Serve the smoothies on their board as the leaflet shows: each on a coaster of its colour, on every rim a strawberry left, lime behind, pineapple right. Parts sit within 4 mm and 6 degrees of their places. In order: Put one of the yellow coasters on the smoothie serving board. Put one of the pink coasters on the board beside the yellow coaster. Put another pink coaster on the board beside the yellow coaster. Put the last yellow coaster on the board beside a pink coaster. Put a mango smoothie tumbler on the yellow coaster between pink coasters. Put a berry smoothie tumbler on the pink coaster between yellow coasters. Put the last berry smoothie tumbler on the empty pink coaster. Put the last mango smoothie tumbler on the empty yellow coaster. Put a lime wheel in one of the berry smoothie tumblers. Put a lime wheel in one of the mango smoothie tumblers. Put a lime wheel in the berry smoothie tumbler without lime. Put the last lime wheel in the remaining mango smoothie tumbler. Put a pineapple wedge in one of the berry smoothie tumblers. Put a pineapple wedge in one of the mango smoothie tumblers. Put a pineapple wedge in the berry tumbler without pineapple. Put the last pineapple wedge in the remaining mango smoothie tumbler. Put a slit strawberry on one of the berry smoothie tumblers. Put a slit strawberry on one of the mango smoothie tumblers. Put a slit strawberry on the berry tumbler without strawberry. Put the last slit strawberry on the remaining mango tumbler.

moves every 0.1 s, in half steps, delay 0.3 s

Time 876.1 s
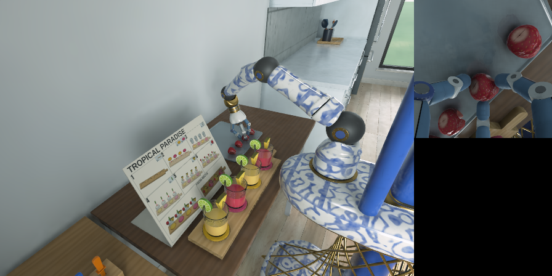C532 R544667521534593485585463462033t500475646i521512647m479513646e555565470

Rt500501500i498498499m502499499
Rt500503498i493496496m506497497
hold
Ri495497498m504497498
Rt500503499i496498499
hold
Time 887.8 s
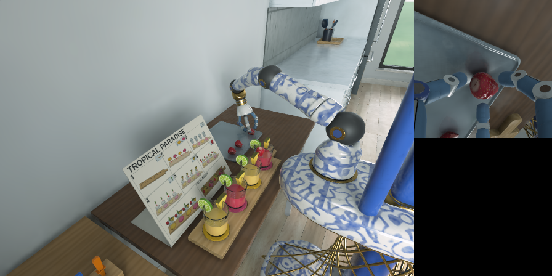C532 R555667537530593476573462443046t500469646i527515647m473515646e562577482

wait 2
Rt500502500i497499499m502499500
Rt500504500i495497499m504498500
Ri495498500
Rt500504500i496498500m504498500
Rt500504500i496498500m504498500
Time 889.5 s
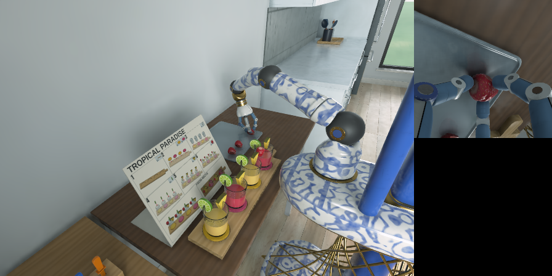C532 R555667537530593477573462444027t500478646i518510646m481511646e562576482

R500488500
R500474500
R500456497500494500500
R496440489497484500500
R493424465489464501500
R486414442483446501500
R482412425479430500500
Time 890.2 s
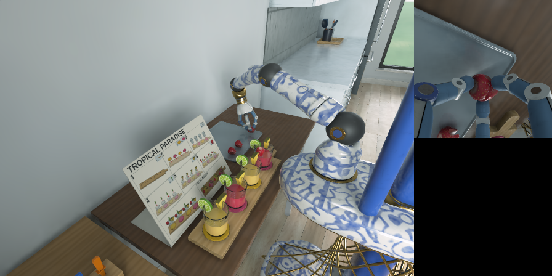C532 R555661536530593477575462446027t500479646i518510646m481510646e562570480

R480418418474420499500
R480430418469416497500
R482442422467414496500
R484452429465414494500
R484458432465414494500
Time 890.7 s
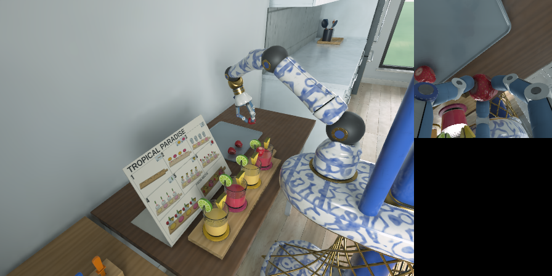C532 R551640520541590482591459501027t500479646i518510646m481510646e561550464

R484466435464414493500e512464463
R484472435462414492500
R486476439462416489500
R486478439462418486500
R486482439460418485500
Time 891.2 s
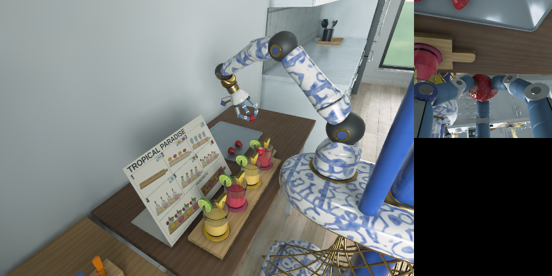C532 R548628502554584494558468575027t500479646i518510646m481510646e564539452

R486486439460418482500
R486488439461420481500
R486492439460422479500
R488494437460422476500
R486496436461422475500
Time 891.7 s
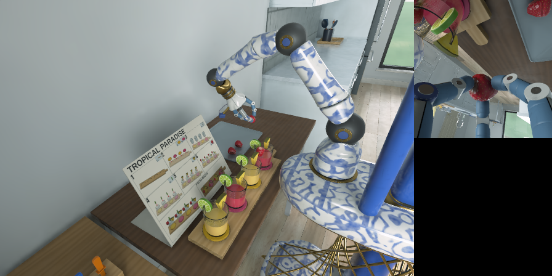C532 R545623486563577512485497599027t500479646i518510646m481510646e566534443

R486498433462422471500
R487502432463422469500
R487504429463424466500
R486504423464424465500
R484508416465426460500
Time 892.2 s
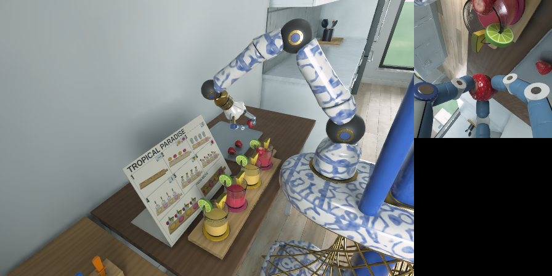C532 R541622470564569533429537560027t500479646i518510646m481510646e566531435

R482512409468426457500e475512477
R481518398469428456500
R479522391472432458500
R482530394478442461500
R489534407483452467500
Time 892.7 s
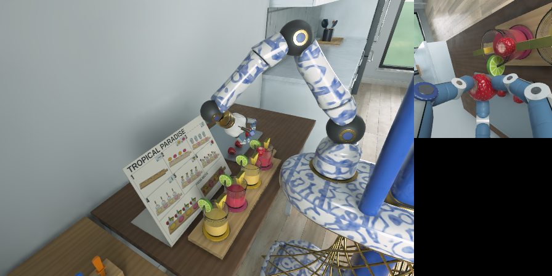C532 R537624449556561556431572490027t500479646i518510646m481510646e561533428

R498536441487466476500
R505532473492480485500
R504520493495490493500
hold
hold
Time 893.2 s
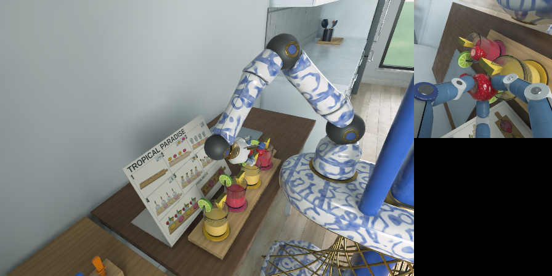C532 R534632427546556569468583454027t500479646i518510646m481510646e551541420

hold
R496510492500502500500
R493520484
R492526485
R495524490
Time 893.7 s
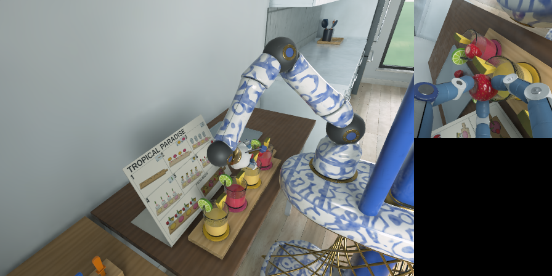C532 R534634427545556570470583452027t500479646i518510646m481510646e550542420

R498520496
R498516496
R498518499
R500520500
R500518500
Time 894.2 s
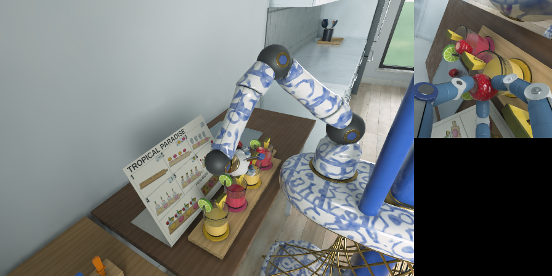C532 R533640424545556570470583453027t500479646i518510646m481510646e546546418

R498514499
hold
R500502500
hold
hold
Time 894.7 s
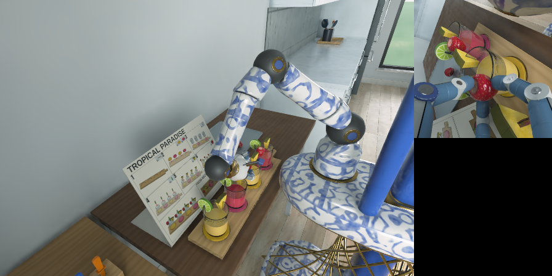C532 R533644424545556570470583453027t500479646i518510646m481510646e544549418

Rt500503499i495498498m505498498
Rt500501499i498499499m502499499
R498500499t500499500i501500500m499500500
Rt500499500i501501500m499501500
Rt500498500i502501500m498501500
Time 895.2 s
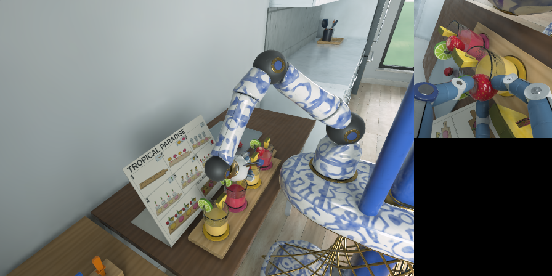C532 R533644424545556569470583453027t500479646i518510646m481510646e544549418

Rt500497500i502501500m498501500
Rt500494500i506503500m495503500
Ri505504500m495503500
Rt500496501i504503500
Ri502502500
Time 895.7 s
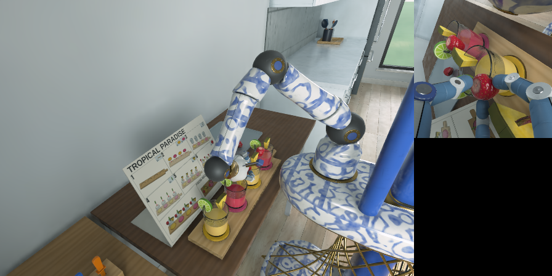C532 R532644423545556569470583453033t500475646i521511647m479512647e544549417

Rm499501500
hold
hold
R500480497t500499500i501501500m499501500
R500460497502502501500
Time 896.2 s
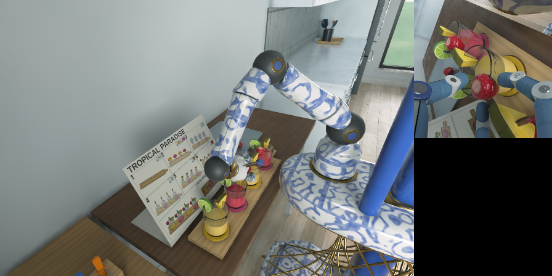C532 R532644423545556569470583453044t500470647i526515647m474515647e544549417

R499446502502506501500
R497442510500510503500
R496444539501520508500
R500446571503534515500
R502458601505552522500e541470560
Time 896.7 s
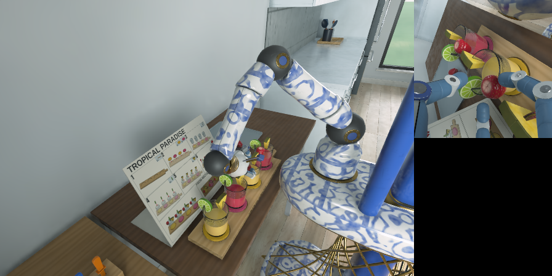C532 R532636423546556568468583454046t500470647i527516647m473516647e549543418

R503468615508566528500
R501478616511574530500
R502486606514578530500
R503494596517580530500
R504500592518582528500
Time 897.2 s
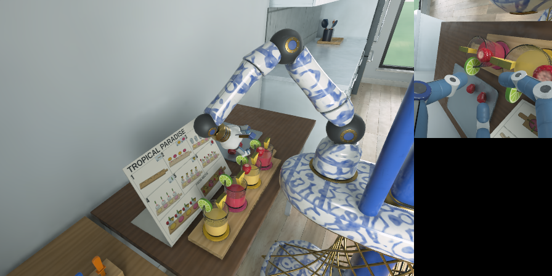C532 R532625445560564547438575477046t500469647i527516647m473516647e558536432

R506506586519582527500
R504510582519582524500
R504518579520584522500
R504524579522584521500
R507534582523584519500
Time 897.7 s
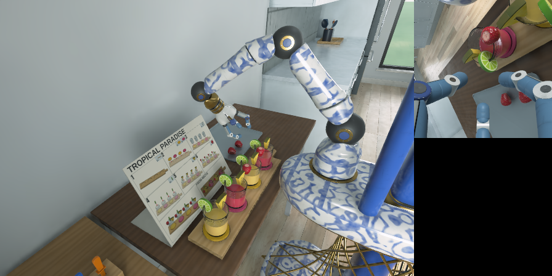C532 R533625468564576510427555541046t500469647i527516647m473516647e562538445

R507544582523582517500
R507558585522582514500
R506570586522578514500
R505580580519568511500e506542558
R506582568515554510500
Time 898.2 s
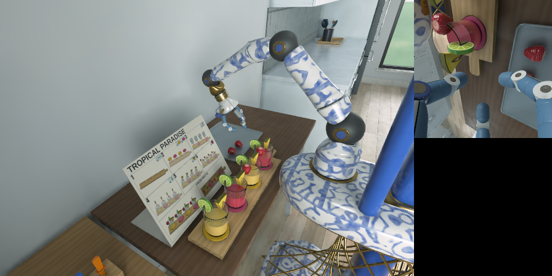C532 R534634488547587483473533591046t500469647i527516647m473516647e563544458

R504572545510536506500
R502552523507522504500
R499528507505510504500
hold
hold
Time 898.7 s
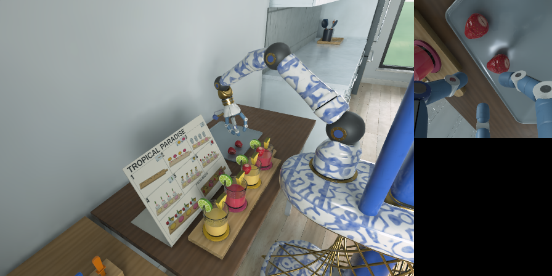C532 R534653505530592475520520596046t500469647i527516647m473516647e562555469

hold
hold
R497520500
R495538503
R497548503
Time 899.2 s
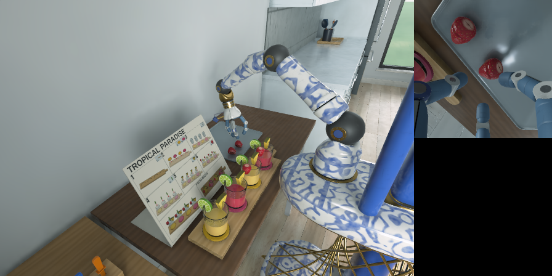C532 R534656506528593475522519596046t500469647i527516647m473516647e563555470

R501542498
R504532495
R504522495
hold
R503502500
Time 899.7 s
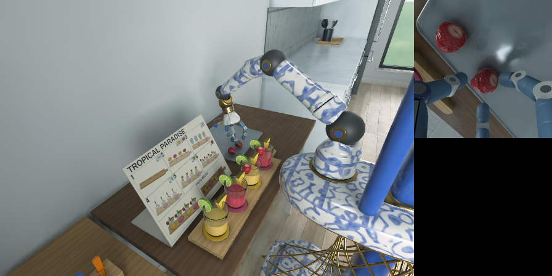C532 R534665506528593475522519596046t500469647i527516647m473516647e560560472

hold
R500500500
Rt500504500i498498500m503498500
Rt500506500i496497500m504497500
Rm504497500
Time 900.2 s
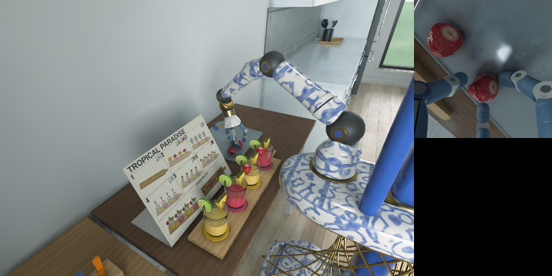C532 R534667505528593475522519596046t500470647i527516647m473516647e560561472

Rt500506500i496498500m505497500
Rt500506500i496498500m505498500
Rt500506500i496498500m505498500
Rt500503500i496497500m505497500
Rt500503499i497498499m503498499
Rt500506497i493496497m507495496
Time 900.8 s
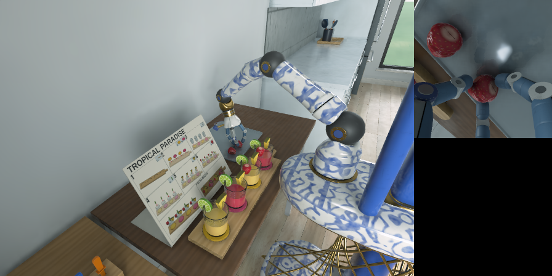C532 R534667505528593475522519596031t500478647i521512647m479512647e560561472

Rt500507497m508496496
Rt500506497
Rm507496497
hold
Rm506495497
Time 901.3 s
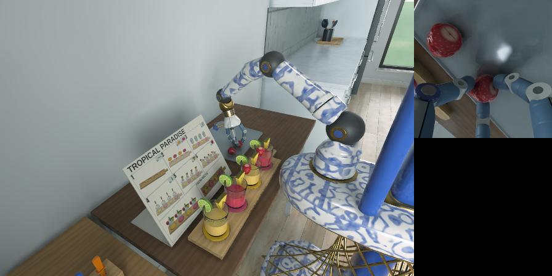C532 R534667505528593475522519596028t500480647i520512647m481512647e560561472

hold
R500498500
R500486500
R500472500498498499500
R501452496497486500500
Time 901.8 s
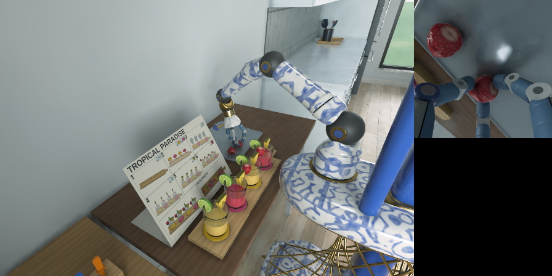C532 R534667505528593475522519596028t500480646i520512647m481511646e560561472

R499438492494470500500
R500424482486444501500
R501418474480424502500
R500424469476412501500
R500434469474410499500
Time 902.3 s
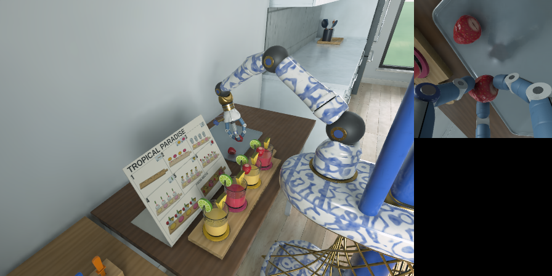C532 R534654503532592478500524597028t500480646i520512647m481511646e562554468

R500446472471410497500
R500452472470410495500
R500458472470412493500
R501460474468412491500
R501464474467414490500
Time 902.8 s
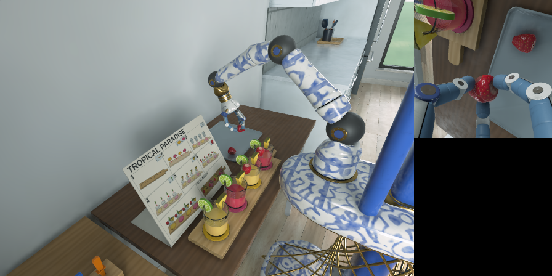C532 R535638496546588489433543560028t500480646i520512647m481511646e565545462

R500466472466414487500
R500468472465414486500e507488488
R502470470464416483500t500505498i493496496
R502474470464418480500
R501474467463418479500
